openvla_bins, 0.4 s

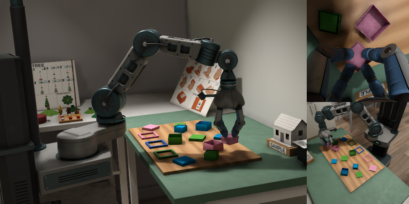R 276 107 1526, 6 98 21, 81 -17 56, 27, tips 0 -23 157, 23 0 158, 0 22 157, -22 0 158. Base. Camera 535, -6 -98 -21

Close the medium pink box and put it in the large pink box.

90 125 157 128 120 125 18 128 128 128 128 128 128 128 128 128 128 128 128 128 128 128
